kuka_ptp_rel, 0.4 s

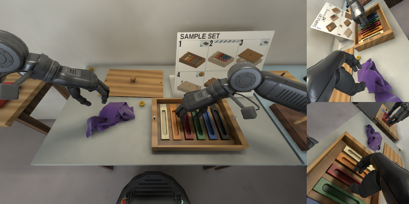R joints 90 60 -79 122 107 -64 -34, 384 -143 67, 0 -1 -100, -3 100 -1, 34, tips 15 22 125, 23 69 125, 6 72 126, -10 42 57, -22 41 52. L joints 70 62 -37 122 102 -83 -14, 402 202 152, 0 0 -100, -34 94 0, 35, tips 15 -22 125, 24 -72 125, 6 -72 125, -10 -41 66, -21 -39 59. Torso joints 176. Base. Head 0 43. Camera 161 0 468, 60 0 -80, 0 -100 0

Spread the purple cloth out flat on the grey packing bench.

R: PTP_REL {A1 5.24, A2 -1.14, A3 4.53, A4 -1.35, A5 5.62, A6 -6.04, A7 2.95}
R: GRIP(34.6)
R: SET_ring({ring_x 0.1, ring_y -0.8, ring_z 5.1})
R: SET_little({little_x 0.4, little_y -0.8, little_z 3.2})
L: PTP_REL {A1 -0.19, A2 -0.02, A3 -0.10, A4 -0.06, A5 -0.13, A6 0.11, A7 -0.11}
L: GRIP(35.0)
SET_torso({t1 0.9})
